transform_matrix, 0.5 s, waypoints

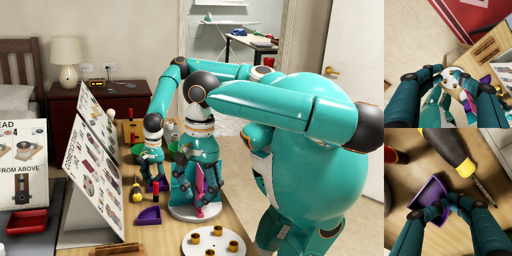R 474 -172 822, 2 0 -100, 73 -69 1, 0, tips 0 -6 144, 12 7 146, -12 7 146. L 453 390 1100, 1 -1 -100, 70 -71 1, 18, tips 0 18 146, 12 -17 146, -12 -17 146. Base. Camera 628 1048 1524, -22 -90 -37, -97 23 3
right matrix: 0.687 0.726 0.017 0.474 0.726 -0.687 0.002 -0.172 0.013 0.011 -1.000 0.822; gripper: 0.000; thumb: 0.000 -0.006 0.144; index: 0.012 0.007 0.146; middle: -0.012 0.007 0.146
left matrix: 0.711 0.703 0.006 0.453 0.703 -0.711 -0.007 0.390 0.000 0.009 -1.000 1.100; gripper: 0.018; thumb: 0.000 0.018 0.146; index: 0.012 -0.017 0.146; middle: -0.012 -0.017 0.146
base: 0.000 0.000 0.000

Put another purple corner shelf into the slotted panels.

right matrix: 0.688 0.726 0.010 0.472 0.726 -0.688 0.002 -0.167 0.008 0.006 -1.000 0.877; thumb: 0.000 0.018 0.128; index: 0.012 -0.015 0.135; middle: -0.012 -0.014 0.135
left matrix: 0.711 0.703 0.007 0.452 0.703 -0.711 -0.007 0.390 0.000 0.009 -1.000 1.101; thumb: 0.000 0.019 0.145
